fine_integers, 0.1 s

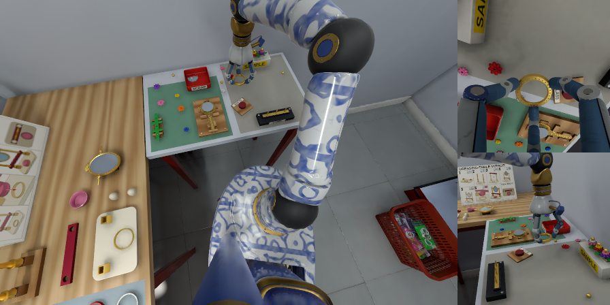R 555 188 73, 0 -1 -100, -98 -19 0, 52, tips 0 -34 146, 30 17 146, -29 17 146. Camera -2 159 579, 39 5 -92, 13 -99 0
55550,18764,7250,24214,-19910,106,5227,0,-3386,14609,2996,1732,14601,-2931,1712,14594

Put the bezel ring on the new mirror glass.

51891,22151,7812,26050,-17405,70,3763,0,-1813,14075,909,525,13760,-991,602,13761
